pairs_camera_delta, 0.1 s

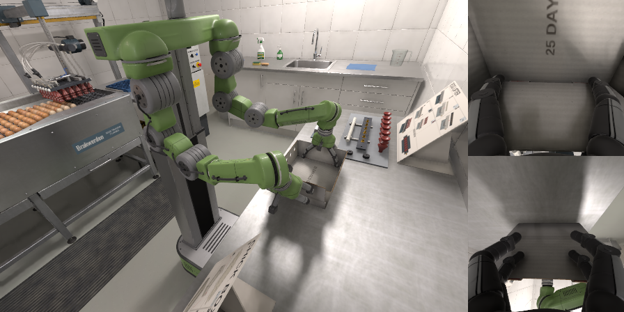R 191 116 685, 44 34 83, -82 -24 52, 78, tips 18 -47 146, 18 47 147, -18 47 147, -18 -47 146. L 413 9 991, 16 74 66, -83 -26 49, 126, tips 18 76 146, 18 -74 147, -18 -74 147, -18 73 146. Base. Camera 623, -8 -82 -57

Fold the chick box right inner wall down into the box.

R: position x=+18 y=-26 z=+16 rotation rx=-3.7 ry=-3.5 rz=+3.2 grip=+1 thumb thumb_x=+0 thumb_y=+0 thumb_z=+0 index index_x=+0 index_y=+0 index_z=+0 middle middle_x=+0 middle_y=+0 middle_z=+0 ring ring_x=+0 ring_y=+0 ring_z=+0 | L: position x=+0 y=+4 z=+4 rotation rx=+0.4 ry=+0.1 rz=-0.2 grip=-7 thumb thumb_x=-1 thumb_y=-3 thumb_z=+1 index index_x=+0 index_y=+1 index_z=+0 middle middle_x=+0 middle_y=-1 middle_z=+0 ring ring_x=+0 ring_y=+0 ring_z=+0 | base forward=+0 left=+0 turn_left=+0.0
